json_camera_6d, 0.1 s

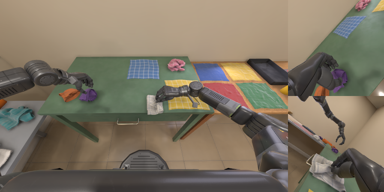R 88 29 625, -64 48 60, -77 -36 -52, 0, tips 16 41 125, 23 52 126, 4 48 126, -12 47 121, -27 49 110. L -321 -41 572, 0 60 80, -28 77 -58, 35, tips 15 -22 124, 21 -72 125, 4 -72 125, -13 -73 122, -27 -75 109. Base. Head 0 52. Camera 1415, 0 -60 -80
{"right": {"position": [0.088, 0.029, 0.625], "rotation": [0.034, 0.797, -0.603, -0.770, -0.364, -0.525], "gripper": 0.000, "thumb": [0.016, 0.041, 0.125], "index": [0.023, 0.052, 0.126], "middle": [0.004, 0.048, 0.126], "ring": [-0.012, 0.047, 0.121], "little": [-0.027, 0.049, 0.110]}, "left": {"position": [-0.321, -0.041, 0.572], "rotation": [0.960, 0.223, -0.167, -0.278, 0.769, -0.576], "gripper": 0.035, "thumb": [0.015, -0.022, 0.124], "index": [0.021, -0.072, 0.125], "middle": [0.004, -0.072, 0.125], "ring": [-0.013, -0.073, 0.122], "little": [-0.027, -0.075, 0.109]}, "base": [0.000, 0.000, 0.000], "head": [-0.001, 0.907]}

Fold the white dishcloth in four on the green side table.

{"right": {"position": [0.081, 0.021, 0.614], "rotation": [0.035, 0.796, -0.604, -0.783, -0.353, -0.512], "gripper": 0.000, "thumb": [0.019, 0.074, 0.109], "index": [0.019, 0.032, 0.118], "middle": [0.004, 0.040, 0.121], "ring": [-0.012, 0.047, 0.121], "little": [-0.027, 0.049, 0.110]}, "left": {"position": [-0.321, -0.041, 0.572], "rotation": [0.961, 0.222, -0.167, -0.278, 0.769, -0.576], "gripper": 0.036, "thumb": [0.015, -0.021, 0.124], "index": [0.021, -0.073, 0.125], "middle": [0.004, -0.072, 0.125], "ring": [-0.013, -0.073, 0.122], "little": [-0.027, -0.075, 0.109]}, "base": [0.000, 0.000, 0.000], "head": [-0.001, 0.907]}
